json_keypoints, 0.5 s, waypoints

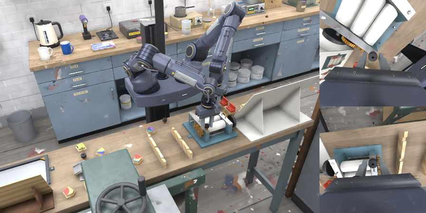R 540 2 115, 0 0 -100, -1 -100 0, 35. L 383 141 114, 0 0 -100, -83 -55 0, 35. Base. Camera 1437 -579 964, -77 29 -57, 38 92 -5
{"right": {"points": [540.2, 2.9, 235.0, 540.7, 29.9, 114.9, 540.0, -24.9, 115.1]}, "left": {"points": [383.7, 140.4, 234.4, 360.3, 125.3, 114.5, 406.3, 155.8, 114.4]}, "base": [0.0, 0.0, 0.000]}

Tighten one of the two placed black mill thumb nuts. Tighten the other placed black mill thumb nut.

{"right": {"points": [539.7, 2.4, 234.7, 515.9, 15.7, 114.7, 563.8, -11.2, 114.7]}, "left": {"points": [384.2, 142.0, 234.3, 383.9, 113.9, 114.4, 383.3, 169.2, 114.2]}, "base": [0.5, 0.4, -0.001]}
